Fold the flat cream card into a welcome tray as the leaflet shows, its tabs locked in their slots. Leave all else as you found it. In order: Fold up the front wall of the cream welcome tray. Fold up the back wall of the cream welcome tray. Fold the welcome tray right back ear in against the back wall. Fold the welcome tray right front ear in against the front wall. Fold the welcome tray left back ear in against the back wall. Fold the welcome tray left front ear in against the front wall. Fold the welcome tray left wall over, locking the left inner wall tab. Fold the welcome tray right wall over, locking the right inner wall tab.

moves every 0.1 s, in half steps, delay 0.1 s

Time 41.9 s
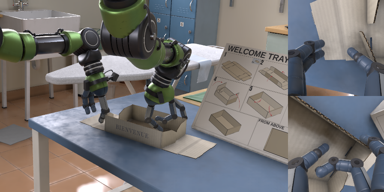C518 R520621558527596509596473507021t500478644i512554648m488478598e491538479 L465619576497597525562521425045t500531645i512470647m488470647e396548516

L554498466488472505500
L543498454489472503500
L531498445491472503500
L518502441493472504500
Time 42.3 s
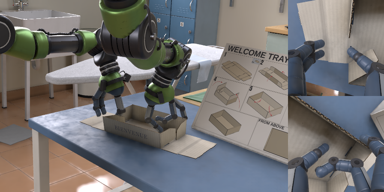C518 R520621558527596509596473507021t500478644i512554648m488478598e491538479 L474619571490598516574518435045t500531645i512470647m488470647e402547519

L506506437495476503500
L500502458498482501500
L499484504
L496464543
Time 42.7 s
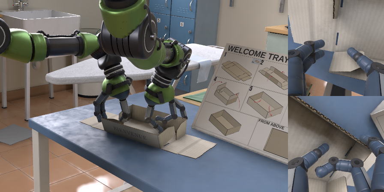C518 R520621558527596509596473507021t500478644i512554648m488478598e491538479 L476619561486598511583518447045t500531645i512470647m488470647e399548515

L491446560
L487442557504512499500
L488446553513530500500
L493454550523548501500
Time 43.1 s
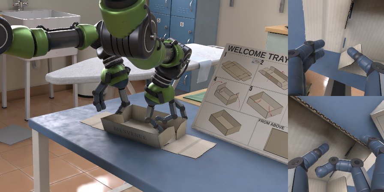C518 R520621558527596509596473507021t500478644i512554648m488478598e491538479 L474611569487598512583517447045t500531645i512470647m488470647e400548518

L496464549529558502500
L499474539525552501500
L499486525514532502500
L501494511506514502500
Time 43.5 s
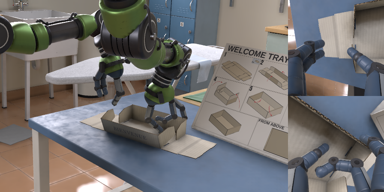C518 R520621558527596509596473507021t500478644i512554648m488478598e491538479 L473604578493595529563527427045t500532645i512470647m488470647e400548518

hold
hold
hold
Lt500494500i500484501m500509501
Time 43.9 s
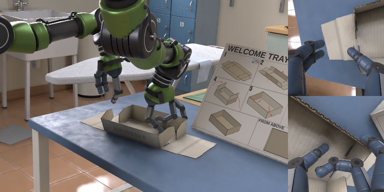C518 R520621558527596509596473507021t500478644i512554648m488478598e491538479 L473603579495595532558529424045t500532645i512470647m488470647e401547518

Li500483501m500516496
Li500483500m500516496
Li500487499m500516495
Lm500515494
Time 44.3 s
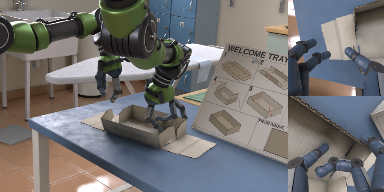C518 R520621558527596509596473507021t500478644i512554648m488478598e491538479 L473603579495595532558529424040t500526645i512452647m488485644e401547518

Lm500514493
Lm500514492
Lm500513492
Lm500513491
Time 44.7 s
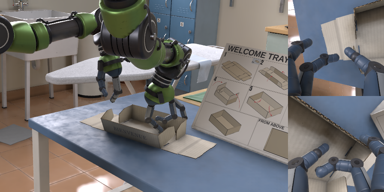C518 R520621558527596509596473507021t500478644i512554648m488478598e491538479 L473603579495595532558529424034t500526645i512446647m488502635e401547518

Lm500512490
Lm500511490
Lm500510490
Lm500507491
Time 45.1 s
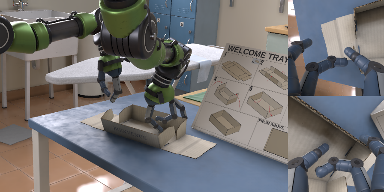C518 R520621558527596509596473507021t500478644i512554648m488478598e491538479 L473603579495595532558529424027t500526645i512446647m488517624e401547518

L501502502502504501500m500504493
L495506511507524506500m500502494
L486510519513546512500m500501494
L480510525518562516500m500501495
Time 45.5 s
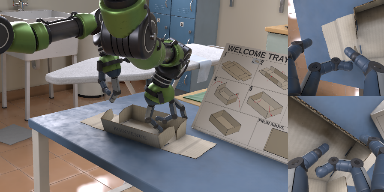C518 R520621558527596509596473507021t500478644i512554648m488478598e491538479 L472603580496594535552532421025t500526645i512446647m488522615e401547518

L477512527520566518500m500501495
L477512527520568518500m500500495
L479512527518568518500m500500495
L480514525516570517500m500500495
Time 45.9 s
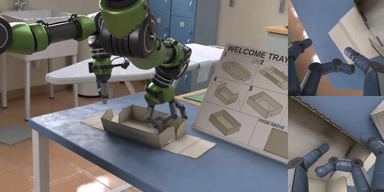C518 R520621558527596509596473507021t500478644i512554648m488478598e491538479 L468605585503589546513545412024t500526645i512446647m488523608e400548518

L481516523516570517500m500500495
L481518521512572514500m500499495
L482520520511572514500m500499495
L484522520507572512500m500499495
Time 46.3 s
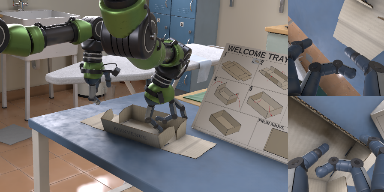C518 R520621558527596509596473507021t500478644i512554648m488478598e491538479 L465607589516585550471552420024t500526645i512446647m488522601e398548517

L486524519505572512500
L487524517503572511500
L489528516501570511500
L493538510502554509500
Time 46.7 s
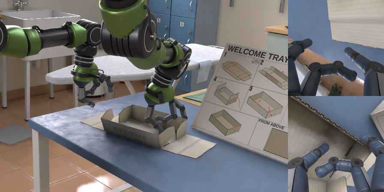C518 R520621558527596509596473507021t500478644i512554648m488478598e491538479 L462611592531585542437551442025t500526645i512446647m488522597e397548517

L498546508500536506500
L499538502
hold
hold
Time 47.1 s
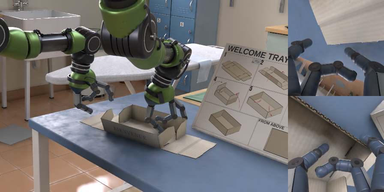C518 R520621558527596509596473507021t500478644i512554648m488478598e491538479 L461618593536586535424549457025t500526645i512446647m488522597e397548518

hold
L502502501
hold
L499510502
L499516502
L504514499
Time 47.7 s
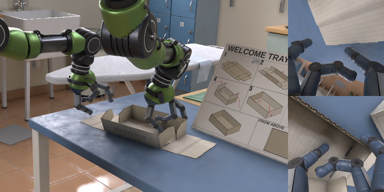C518 R520621558527596509596473507021t500478644i512554648m488478598e491538479 L461619593536587535424549457025t500526645i512446647m488522597e398548518

L510508495
L515506492
L515504490t500502501
L515502492t500504502
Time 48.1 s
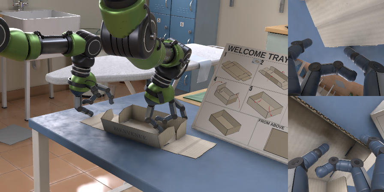C518 R520621558527596509596473507021t500478644i512554648m488478598e491538479 L462620592536586535424549457023t500524645i512446647m488522597e398548518

L512500493t500506502
L511496493t500506502
L511492491
L512484489t500503500
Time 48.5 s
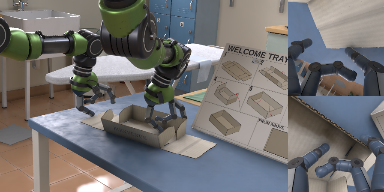C518 R520621558527596509596472508020t500479644i512554648m488478598e491538479 L463619592536586535424549457026t500527646i512446647m488522597e398548519

L512476489498500499500t500499498
L516472488t500494496
Rt500492503i500501498 L522472483t500489495
Rt500487504i500503497 L527474481t500485495
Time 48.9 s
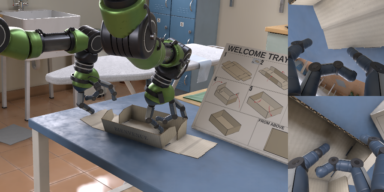C518 R520621559527596509596472508020t500479643i512554648m488478598e491538479 L464616591535587535424549458029t500530645i512446647m488522597e398548518

Rt500485505i500504497 L531478480t500484497
Rt500483505i500502498 Lt500488500
Rt500480504i500499499 L515496498t500494503
Rt500477504i500495502 L492498514t500501504
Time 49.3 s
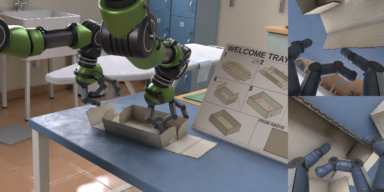C518 R520622559527596509596472507021t500480643i512557645m488478598e491538479 L467611588535587535424548457015t500515642i512446647m488522597e399548518

Rt500476504i500493504 L472500529t500512505
Rt500476503 L462516537t500524505
Ri500494504 L464530535t500521503
Rt500479503i500496502 L476530524t500508499
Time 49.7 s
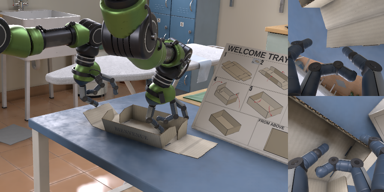C518 R521621559527596509596472507022t500477644i512553647m488478598e491538479 L464612591536587535424549457025t500526648i512446647m488522597e398548518

Rt500482504i500499500 Lt500494497
Rt500484504i500502498 Lt500491497
Rt500487504i500506496 Lt500493498
hold
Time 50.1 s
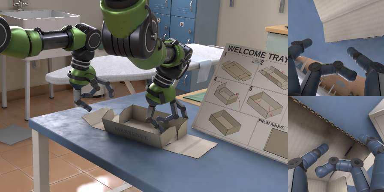C518 R521621559527596509596472507021t500477643i512552648m488478598e491538479 L461615594536587535424549457029t500530646i512446647m488522597e398548519

Rt500496503i500501499 Lt500498500
Rt500494505i500498501
Ri500496502
Rt500490505i500494503
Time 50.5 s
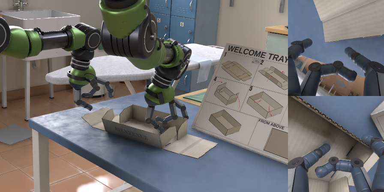C518 R520622559527596509596472507019t500481643i512556646m488478598e490538479 L461615595536587535424549457025t500526645i512446647m488522597e398548519

Rt500485505i500492503
Rt500480505i500490502 L502500501
Rt500476504i500489500
Rt500476503i500494499
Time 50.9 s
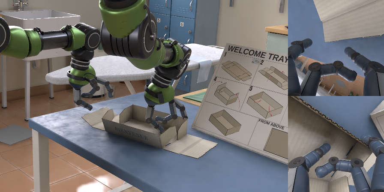C518 R520621559527596509596472507019t500480644i512554648m488478598e490538479 L461615594536587535424549457025t500526646i512446647m488522597e398548519

hold
L502510499
Rt500497502i500505499 L506526493500498500500
Rt500494504i500509499 L512532489
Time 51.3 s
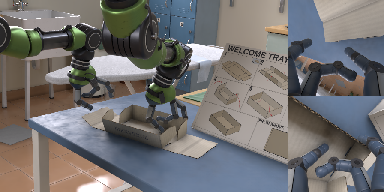C518 R521621559527596509596472507020t500477643i512550647m488478598e491538479 L461615594536587535424549457025t500526646i512446647m488522597e398548519

Rt500495504i500511498 L519526485
Ri500508499 L524508484
Rt500488505i500503500 L525488485
Rt500484505i500495501 L527472485
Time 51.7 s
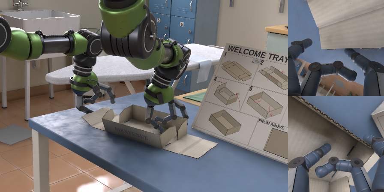C518 R520622559527596509596472508021t500482643i512561645m488478598e490538479 L463620592536587535424549456025t500526646i512446647m488522597e399548519

Rt500479505i500487502 L528462483
Rt500476504i500483502 L533458481497490495500
Rt500476504i500483501 L538456478493476488500
Rt500476503i500486500 L543458475489458480500t500499500
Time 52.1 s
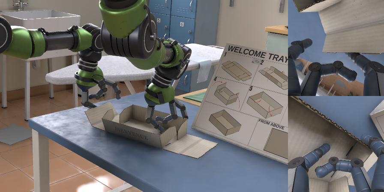C518 R520621559527596509596472507020t500479644i512553647m488478598e491538479 L468614589536586535425549455025t500526646i512446647m488522597e399548518

Rt500477503i500491500 L543464473488444478500t500499499
Rt500479503i500497500 L542472473490434478500
Rt500482504i500504500 L539480474491428483500
L535486475491426487500t500499500
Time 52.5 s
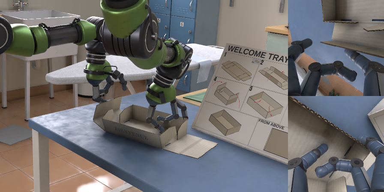C518 R521621559527596509596472507021t500476643i512548647m488478598e491538479 L476607585534584541449554433025t500525645i512446647m488522597e400548518

Rt500497504i500509499 L532490476488426492500t500500501
Rt500498505i500511499 L527492479483428493500t500501502
Rt500497504i500511498 L524494482476430491500t500503503
Rt500491505i500506499 L519498485469434485500t500505502
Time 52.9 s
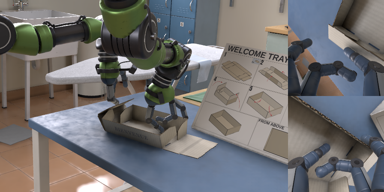C518 R520622559527596509596472508020t500481643i512557646m488478598e491538479 L481604580519586548487551415023t500524645i512446647m488522597e403547518

Rt500484505i500498500 L517502486465438477500t500506501
Rt500478504i500489501 L514508488460442472500t500506499
Rt500476504i500484502 L512512487460446465500t500504498
Rt500476504i500483502 L510518486459450461500t500502497
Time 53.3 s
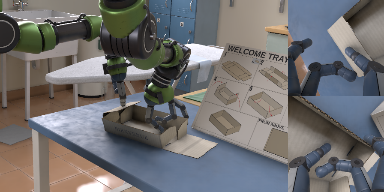C518 R520621559527596509596472507021t500481644i512559646m488478598e490538479 L484604577513592536528532409027t500528647i512446647m488522597e404547520

Rt500476503i500485501 L506526485461452455500t500499498
Rt500476503i500489501 L504534487462454451500t500499500
Ri500494501 L502542488465454450500t500501503
Rt500479503i500501500 L501548490472460454500t500502504
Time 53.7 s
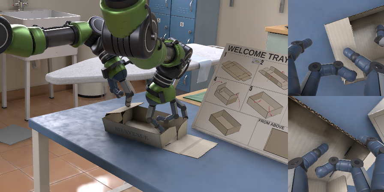C518 R521621559527596509596472507020t500476644i512548647m488478598e491538479 L486607574529594519558498418022t500522642i512446647m488522597e398548518

Rt500480503i500506499 L500552492480468463500t500502504
L500550492488478476500t500504504
Rt500496503i500507499 L504546495t500506503
Rt500496505i500504500 L506538495t500506501
